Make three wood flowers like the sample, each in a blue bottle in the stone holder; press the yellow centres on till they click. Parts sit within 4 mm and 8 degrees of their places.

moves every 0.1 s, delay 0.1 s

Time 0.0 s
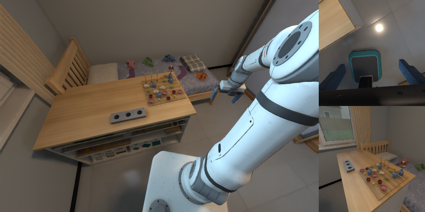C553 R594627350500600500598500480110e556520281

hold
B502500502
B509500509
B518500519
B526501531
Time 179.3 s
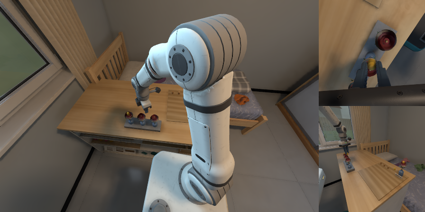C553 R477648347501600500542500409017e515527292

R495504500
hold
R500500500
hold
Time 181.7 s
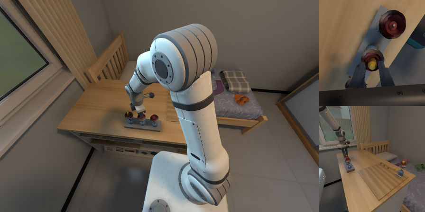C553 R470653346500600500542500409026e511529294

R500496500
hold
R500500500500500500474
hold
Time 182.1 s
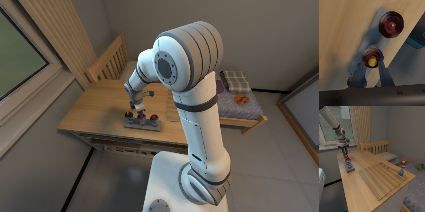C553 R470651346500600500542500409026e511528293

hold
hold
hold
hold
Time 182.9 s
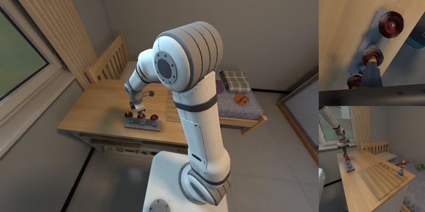C553 R470652346500600500542500409000e511529294

R500508500
R501510499
R501512500
hold
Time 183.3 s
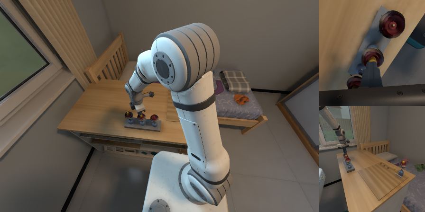C553 R470653347500600501542501409000e510529295

R501510499
R500504499
R500497499499500499526
R500496500
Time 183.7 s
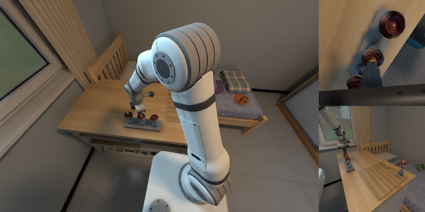C553 R470652346500600500542500409000e511529294

hold
hold
hold
hold
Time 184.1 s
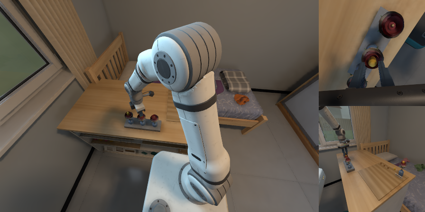C553 R470652346500600500542500409026e511529294

hold
R500506500
R500512500
R500510500
R501504499
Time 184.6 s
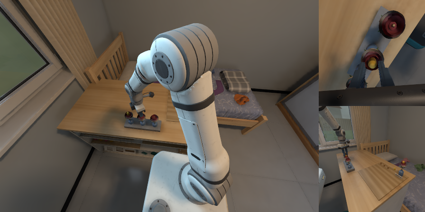C553 R470655346500600500542499409026e510530295

hold
R500500500
R499500501500500500474
R500500500
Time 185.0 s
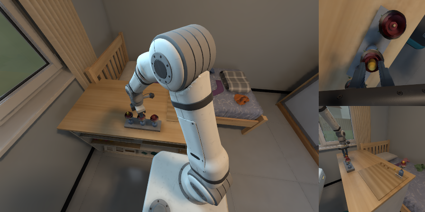C553 R470655346500600500542500409026e510530296

hold
hold
hold
R500497500
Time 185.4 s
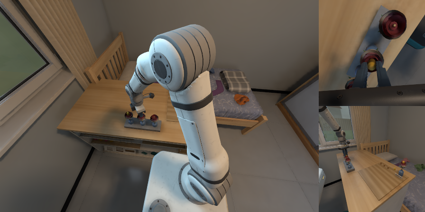C553 R470655346500600500542500409017e510530296

R500494500
R500495500
hold
hold
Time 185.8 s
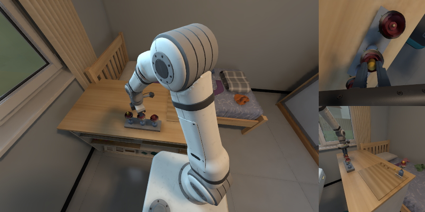C553 R470654346500600500542500409017e510529295

R500502500
R500504500500500500511
R500504500
R500503499
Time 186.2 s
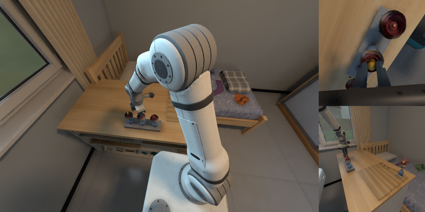C553 R470655346500600500542499409025e510530295

R500501499
R500500500
hold
hold
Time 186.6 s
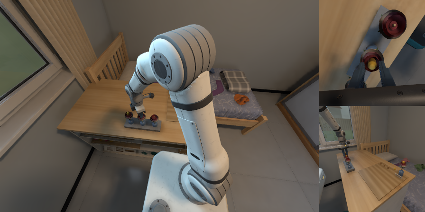C553 R470655346500600500542500409028e510530296

hold
R501498500500500500506
R504490503
R511482508500501500500
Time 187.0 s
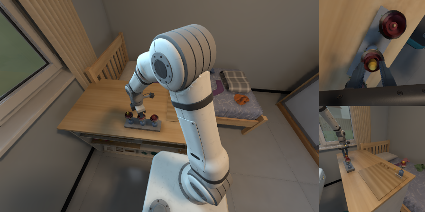C553 R471654346500600500542499409034e511529295

R524485520500503500500
R536495530500506500500
R543503536500507500500
R544506536500507500500
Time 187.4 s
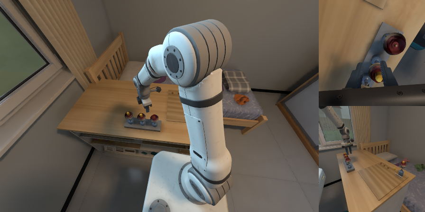C553 R485650357500600499535500406034e518529298

R543508535501507500500
R543509535501507500500
R543509535500506499500
R543509535500506499500
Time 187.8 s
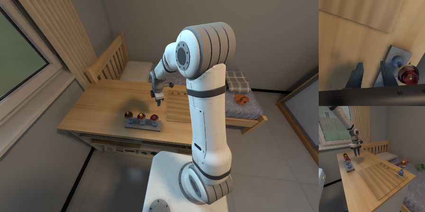C553 R503654372500600500526500403034e524532308

R543510535501507500500
R543511535501507500500
R543511535500507499500
R542512535500507499500
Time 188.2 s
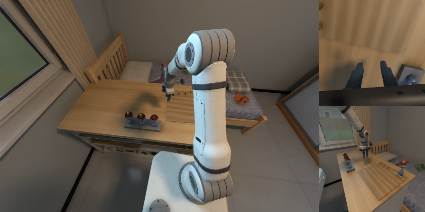C553 R522658387500600500516500401034e532539318

R542512535501507500500
R543512535501507500500
R543512534500506500500
R542513534500506499500
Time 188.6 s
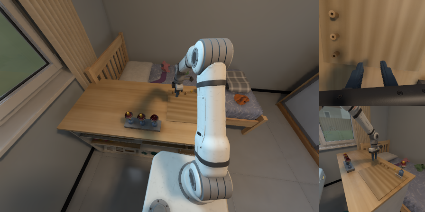C553 R540664401499600499506499400034e541548329

R542513534501507499500
R542514534501507500500
R542514534500507500500
R541515534500507499500
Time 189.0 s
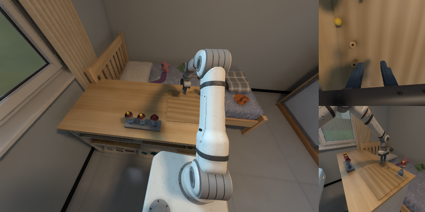C553 R559670416499600499495499400034e551561338

R541516534501507499500
R540517532501506500500
R533517527501506500500
R524515520501506500500
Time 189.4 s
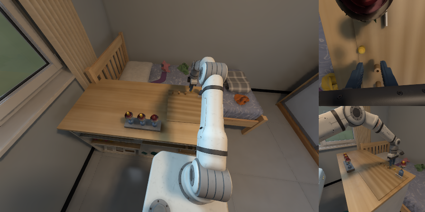C553 R575677429499600500486499401034e559579346

R512508510501504499500
R504503503
hold
R500499500500500500500
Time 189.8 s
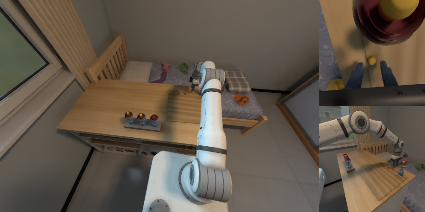C553 R579679432500600500482500402034e561584348

R500499500
hold
R499502500
R500511500
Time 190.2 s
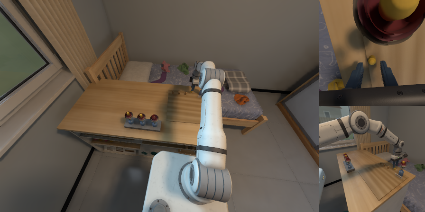C553 R579679432500600500482500402034e561584348

R500520500500500500466
R500517500
R500508500
hold
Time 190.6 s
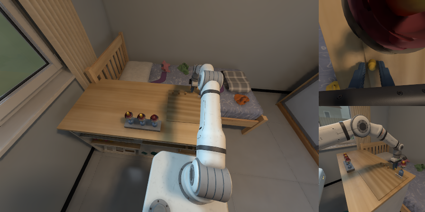C553 R578685432500600500482500402018e561588349

hold
hold
R497489496
R492478490
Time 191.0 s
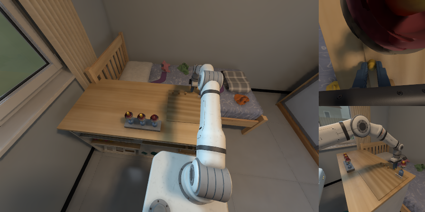C553 R578684431500600500482500402017e561587348

R481472479
R472475469
R467478463
R466480461
